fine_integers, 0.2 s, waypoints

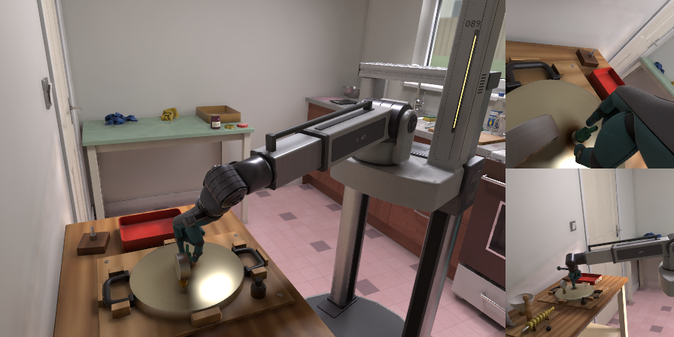R 700 -99 933, 0 1 -100, 14 -99 -1, 14, tips 15 25 122, 15 71 123, 6 37 87, -8 31 78, -18 32 70. Base. Camera 1066 520 1413, -63 -69 -35, -75 67 3
70012,-9861,93268,-31222,-2160,-87,1412,1502,2452,12206,1523,7070,12315,627,3658,8688,-844,3103,7821,-1818,3192,7024,0,0,0

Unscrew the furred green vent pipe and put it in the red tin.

70174,-9885,93288,-31003,4796,40,1381,1476,2419,12231,1520,7013,12314,614,3683,8690,-849,3090,7772,-1772,3199,7080,-1,6,-1
